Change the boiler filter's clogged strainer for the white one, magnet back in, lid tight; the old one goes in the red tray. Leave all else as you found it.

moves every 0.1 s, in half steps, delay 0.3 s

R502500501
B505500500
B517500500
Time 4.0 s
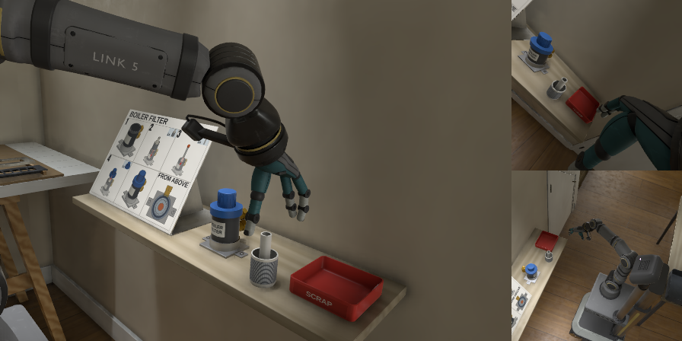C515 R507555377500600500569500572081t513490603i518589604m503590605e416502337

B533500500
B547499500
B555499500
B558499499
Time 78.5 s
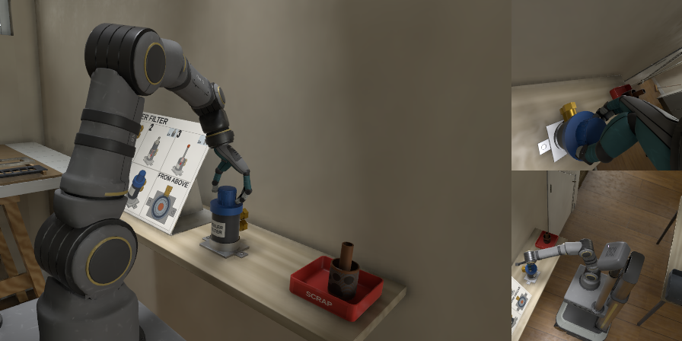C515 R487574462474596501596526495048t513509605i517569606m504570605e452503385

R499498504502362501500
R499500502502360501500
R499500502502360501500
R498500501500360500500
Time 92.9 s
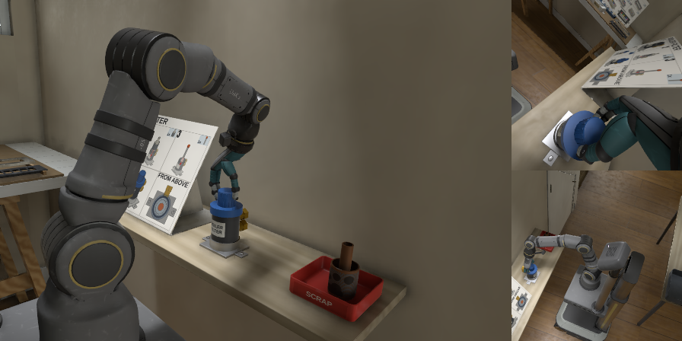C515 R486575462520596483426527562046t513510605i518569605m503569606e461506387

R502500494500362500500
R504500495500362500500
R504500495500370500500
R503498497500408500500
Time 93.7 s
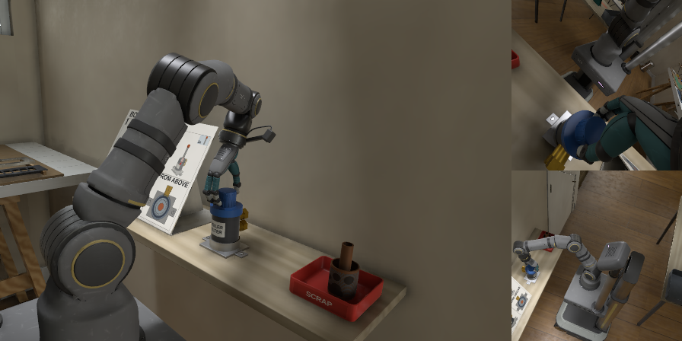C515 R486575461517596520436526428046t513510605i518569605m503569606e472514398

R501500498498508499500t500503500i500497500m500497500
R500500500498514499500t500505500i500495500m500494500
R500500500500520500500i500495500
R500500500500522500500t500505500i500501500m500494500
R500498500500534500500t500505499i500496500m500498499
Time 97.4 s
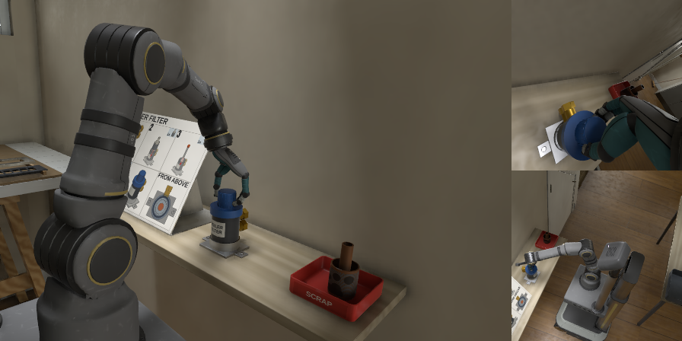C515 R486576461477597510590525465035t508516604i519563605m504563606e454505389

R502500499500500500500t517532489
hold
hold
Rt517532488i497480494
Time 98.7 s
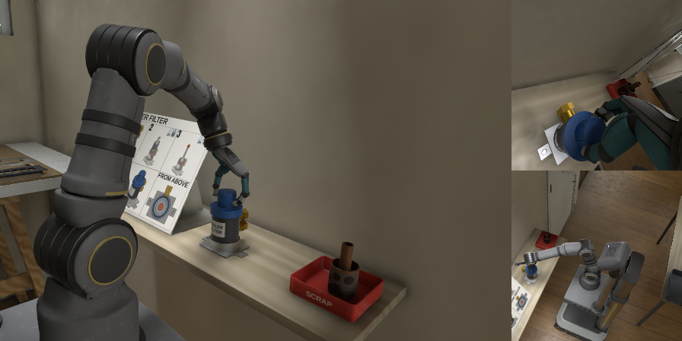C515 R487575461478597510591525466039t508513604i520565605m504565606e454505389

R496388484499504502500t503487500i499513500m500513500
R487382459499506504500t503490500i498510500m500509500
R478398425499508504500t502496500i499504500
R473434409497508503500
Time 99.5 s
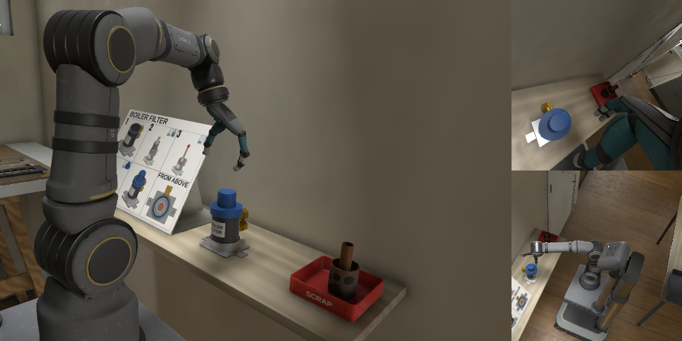C515 R483550449476596510590526465065t512500604i518578606m504578606e446502378

hold
R502500501500500500500
hold
hold
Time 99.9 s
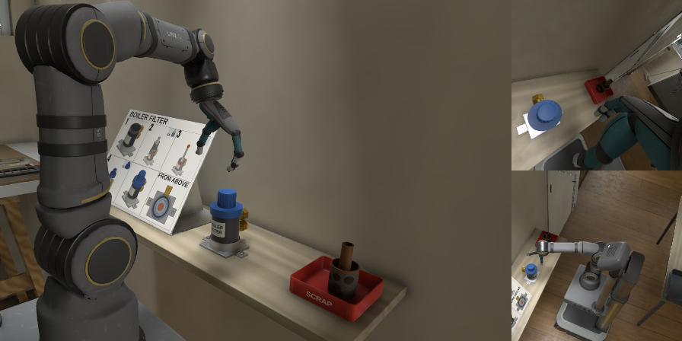C515 R481549443475596510589527463065t513500604i518578606m504578606e442502372

R502500499
hold
hold
hold
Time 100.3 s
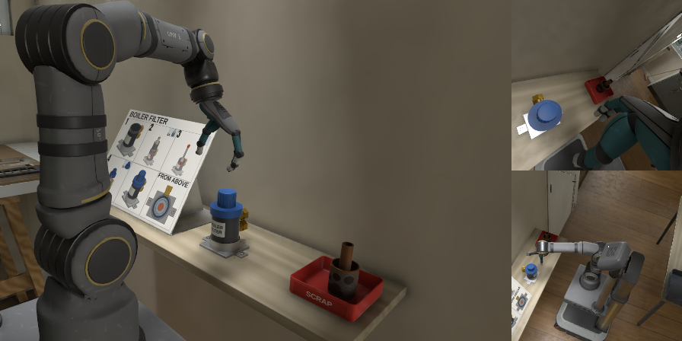C515 R481549443475596510589527463065t513500604i518578606m504578606e442502372

R502500501
hold
hold
hold
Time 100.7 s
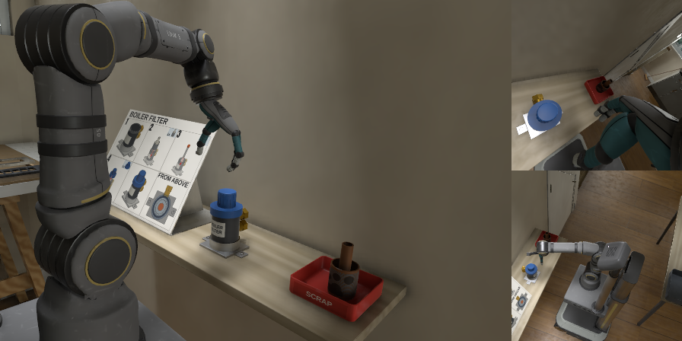C515 R481549443475596510589527463065t513500604i518578606m504578606e442502372

done
